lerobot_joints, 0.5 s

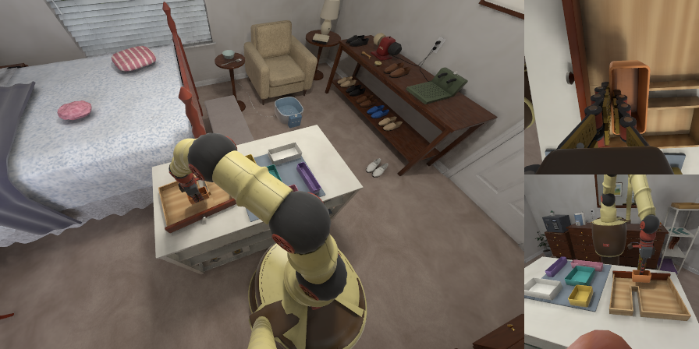R joints -29 27 48 66 0 37 -64, 582 300 118, 1 0 -100, 100 5 1, 2. Torso joints 406. Camera 43 166 1029, 50 -22 -84, -39 -92 0
{"j1.pos": -28.6, "j2.pos": 27.5, "j3.pos": 47.9, "j4.pos": 66.2, "j5.pos": -0.2, "j6.pos": 37.5, "j7.pos": -64.0, "grip.pos": 2, "t1.pos": 406.1}

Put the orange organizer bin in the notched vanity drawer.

{"j1.pos": -27.7, "j2.pos": 27.7, "j3.pos": 48.1, "j4.pos": 66.3, "j5.pos": 0.4, "j6.pos": 37.4, "j7.pos": -65.9, "grip.pos": 0, "t1.pos": 406.1}
